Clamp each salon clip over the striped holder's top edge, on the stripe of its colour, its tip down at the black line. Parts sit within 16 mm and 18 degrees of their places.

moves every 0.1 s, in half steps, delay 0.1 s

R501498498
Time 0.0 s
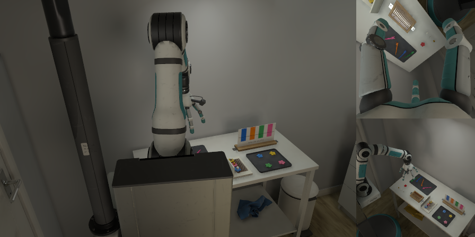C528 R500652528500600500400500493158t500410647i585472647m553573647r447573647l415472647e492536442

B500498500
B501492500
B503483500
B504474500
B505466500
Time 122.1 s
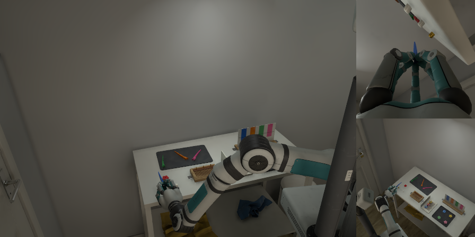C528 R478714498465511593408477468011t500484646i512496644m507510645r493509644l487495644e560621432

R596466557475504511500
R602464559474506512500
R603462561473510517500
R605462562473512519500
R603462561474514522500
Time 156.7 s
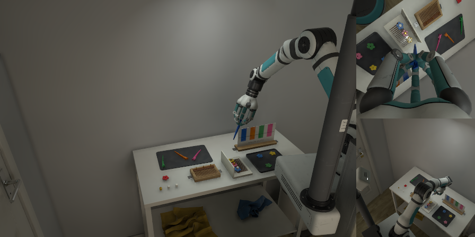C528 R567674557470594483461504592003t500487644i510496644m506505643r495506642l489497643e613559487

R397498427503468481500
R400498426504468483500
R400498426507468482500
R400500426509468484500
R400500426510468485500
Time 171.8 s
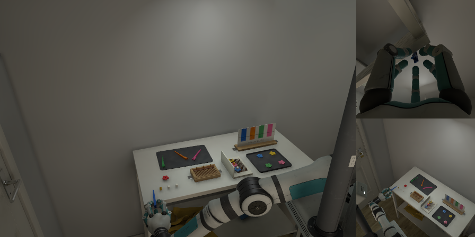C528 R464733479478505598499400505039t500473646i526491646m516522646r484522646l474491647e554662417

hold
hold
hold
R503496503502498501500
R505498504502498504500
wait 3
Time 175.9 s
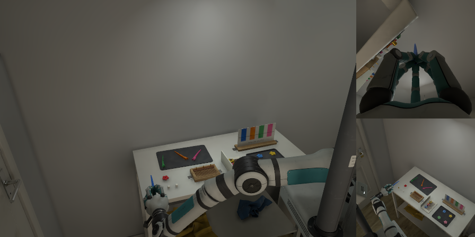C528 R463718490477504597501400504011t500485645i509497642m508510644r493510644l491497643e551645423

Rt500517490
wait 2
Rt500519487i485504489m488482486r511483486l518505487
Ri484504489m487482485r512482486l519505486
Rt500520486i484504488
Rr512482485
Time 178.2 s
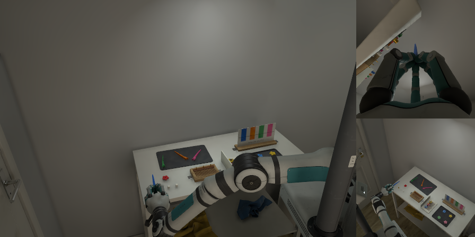C528 R466715493482510598491401508010t500485645i509498642m507510644r493510644l491497643e551638424

R562440547472522461500
R571430555468524460500
R579424561461522459500
R584420565456520466500
R584420565454516471500
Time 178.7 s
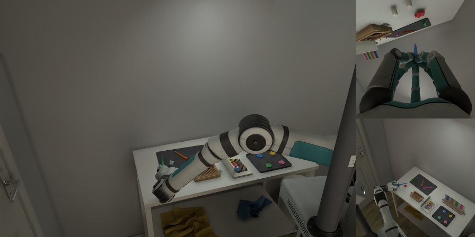C528 R486698508510543590462418543010t500485645i509498642m507510644r493510644l491497643e558606434

R584420565453512479500
R585420566452510486500
R585420566453506494500
R585420566456502500500
R588424569459500505500
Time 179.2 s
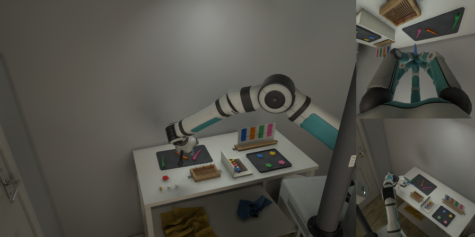C528 R509677526521575563457449575010t500485645i509498642m507510644r493510644l491497643e577581447

R590434570461498509500
R594444571467498511500t500526480i477505482m486476479r514476479l526506479
R599456572476500513500
R603470573480502515500
R604482575483504514500
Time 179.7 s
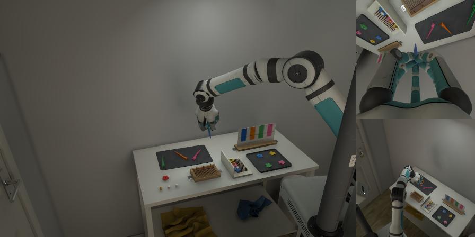C528 R535664546510592539462468586010t500485645i509498642m507510644r493510644l491497643e598569456

R603492576487506512500
R603496576490506512500
R604498575493506512500
R604498575497506513500
R604500575498506514500
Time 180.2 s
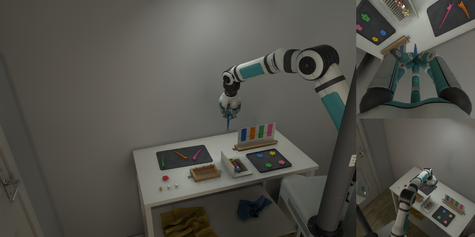C528 R563664567500595530470472591010t500485645i509498642m507510644r493510644l491497643e611568466

R604500575500506516500
R597514574501506514500
R586536575504504511500
R555562565504502508500
R521580546t500526479i477504482m486477480r513477480
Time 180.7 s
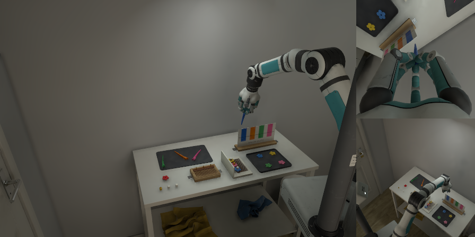C528 R586672588490595530478468592010t500485645i509498642m507510644r493510644l491497643e620576478

R501586530
R496584520503500500500
R497570513
R499554507
R500530503502500501500
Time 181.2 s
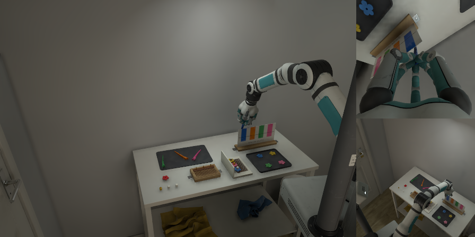C528 R586693594490595531478468592010t500485644i509498642m507510644r493510644l491497643e618588487

R501510498
hold
hold
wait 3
R501498496
hold
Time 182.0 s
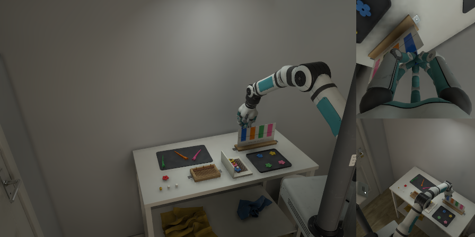C528 R585695595489594531478467592010t500485644i509498642m507510644r493510644l491497643e618589488

Rm487477481l526506478
R501498498
hold
R500498497
R490496494
R476496491
R472498490
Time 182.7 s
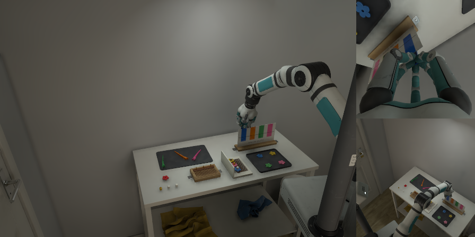C528 R583695594489594531478467592010t500485644i509498642m507510644r493510644l491497643e617589487

R475498492
R487498494
hold
hold
R503496500i480503485l523505482
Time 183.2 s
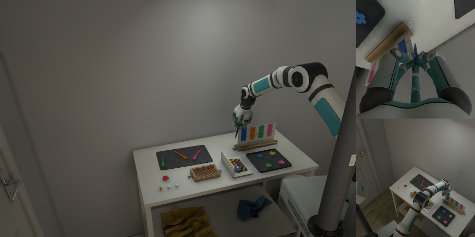C528 R579695592489594531478467592010t500485644i509498642m507510644r493510644l491497643e615589487

Ri503499503r513477481l497499503
Ri505499504l495498504
Rt500527479i506498504l494498504
Ri505499503m487478482l495499503
Ri501500500l499500500
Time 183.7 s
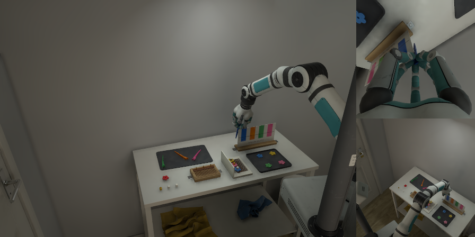C528 R579695593489594531478467592010t500485644i513496646m507509644r493509643l486496646e615589487

Ri497501498l503501498
hold
hold
hold
Ri499500501l501500501
hold
Ri499500502
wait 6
R501502498
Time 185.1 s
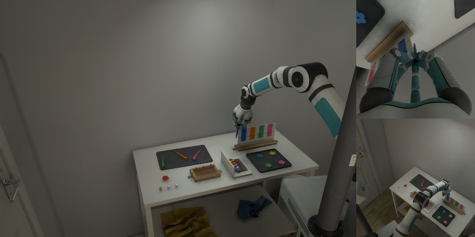C528 R579695593489594531478467592010t500485644i512496647m507509644r493509643l488496647e615589487

R501508498
R501508498
R503506500
R503504497
R504504495
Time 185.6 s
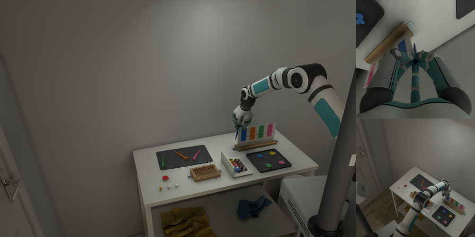C528 R579697593489594531478467592010t500485644i512496647m507509644r493509643l488496646e615590488

R502504494l501500500
R502502494l502499501
R502502494l502497501
Rl502495501
Rl503493500
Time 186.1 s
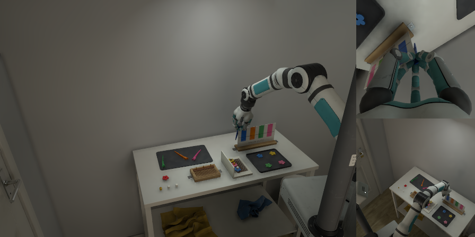C528 R579698592489594532478467592010t500485644i512496647m507509644r493509643l488498647e615590487

Rl503491500
hold
hold
R502500494
R502498494
R504498493
R503498490
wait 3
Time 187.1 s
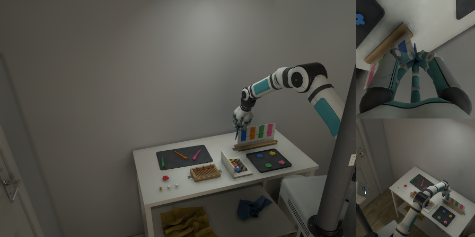C528 R579698592489594532478466591010t500485644i512496647m507509644r493509643l488498647e615589487

hold
R503500490
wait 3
R504496493
R504494493502500501500
R505494491510500503500
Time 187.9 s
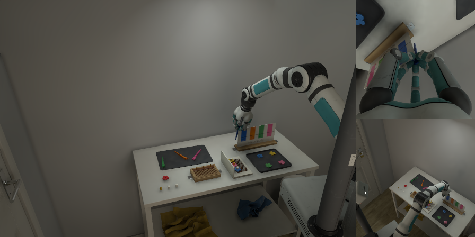C528 R579697592489594532478466591010t500485644i512496647m507509644r493509643l488497647e615588486

R505500491519500505500
R505500488523500506500
R505500488522502508500
R502500494515500504500
R503500497506500502500l500506498
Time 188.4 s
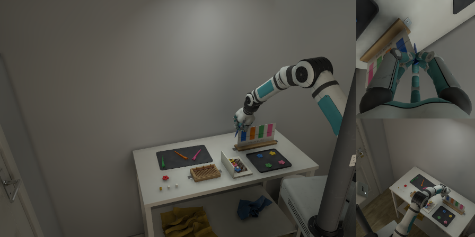C528 R579696591484586548480449584010t500485644i512496647m507509644r493509643l489493648e616582482

Rl498508498
Rl497510498
Rl499507497
Rl501502498
Rl503497500
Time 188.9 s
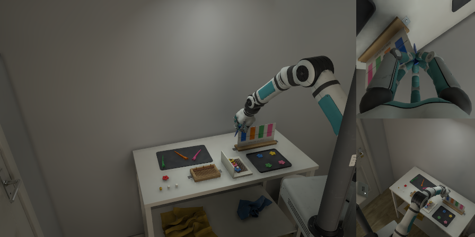C528 R579697591484585549481448583009t500485644i512496647m507509644r493509643l485502646e616582482

hold
R503498497
R504498495
R504500495
hold
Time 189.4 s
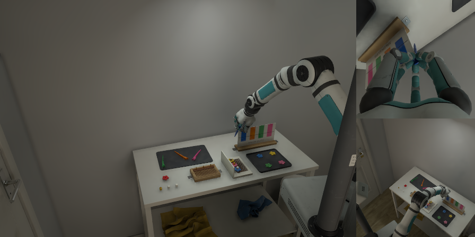C528 R579697591484585550481448583010t500485644i512496647m507509644r493509643l487498647e616582482

hold
hold
hold
R502502494
hold
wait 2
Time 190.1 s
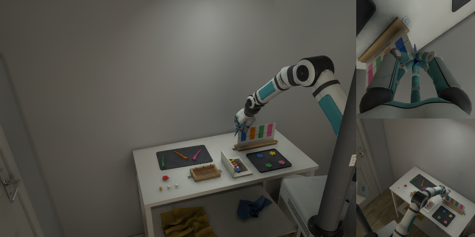C528 R579697590483585550481448583010t500485644i512496647m507509644r493509643l487498647e616582482

R504502493
hold
R504502493
hold
hold
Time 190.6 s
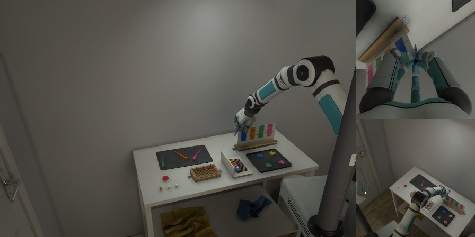C528 R579697590483585550481447583010t500485644i512496647m507509644r493509643l487498646e616581482

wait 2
Rt500509500l502496500
Rt500510499l503495500
R504504493t500511499l504494500
Rt500513498m487484485r512483484l504498500
Rt500519494l504503499
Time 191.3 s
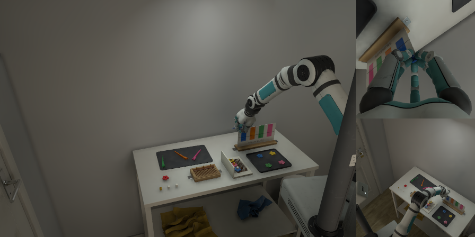C528 R579697590483585550481447583009t500477652i513493648m507503641r493503641l489491648e617581482

Rt500527487l503508497
hold
hold
Rt500510494l500505499
Rt500510494l500505498
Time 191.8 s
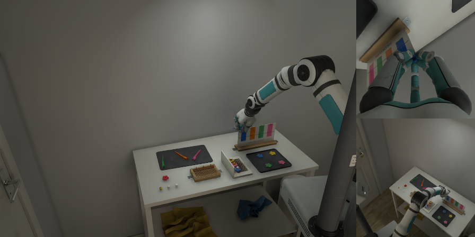C528 R579696590483585550481448583009t500479652i513494648m507505642r494505641l488495647e617581482

Rt500512492l500507497
Rt500519489l502503498
Rt500511495i496503498m500504502r500504502l503501499
Rt500509496i493504499m503509505r496510506l506501500
Ri495503499
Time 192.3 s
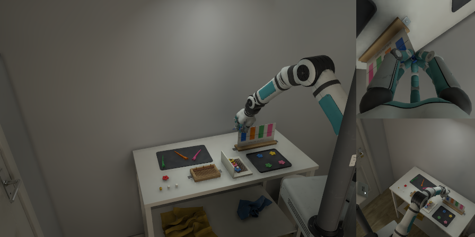C528 R580697589483585550481448583012t500480649i512496648m508509644r493509643l487496647e617581482

Ri499501499l506502499
Rt500507497i492502495m497496497r503496497l506501496
Rt500512494i482504489m490486490r508488492l515503490
Rt500518490i474506482m485479483r513481486l523505483
Rt500516491i477505484m487481485r512484488l521504485
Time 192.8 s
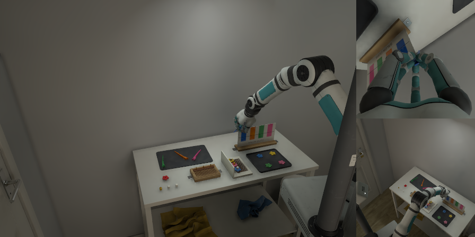C528 R579697590484585549481448583011t500486647i509499647m507511645r492511645l490499646e616581482

Rt500515491
Rt500517489i475506482m486479482r513483486l524505482
R502494501
R500492503l524505483
R500492503m486478482
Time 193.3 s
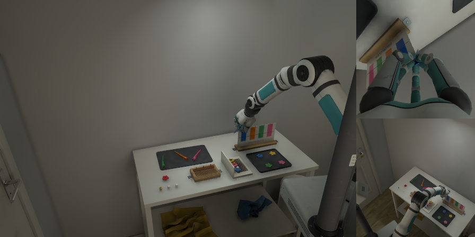C528 R579697590484585549481448583010t500487646i509499646m507511645r493511645l490499646e616582482

hold
hold
Rt500516490r514484486
hold
hold
Rt500519488i472507479m485476478r515482484l526505480
Ri472507478m484475477r515481483l527505479
Rl527505480
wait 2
R493478496498500499500
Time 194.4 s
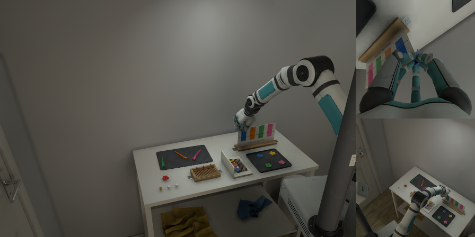C528 R579697590484585549481448583010t500486647i509498646m507510645r493511645l491499646e616582482

R482462493494500500500
R480466496486498501500
R483482499479496500500t501519488m484474476r515482484
R487492500476494503500
R490496499476494506500
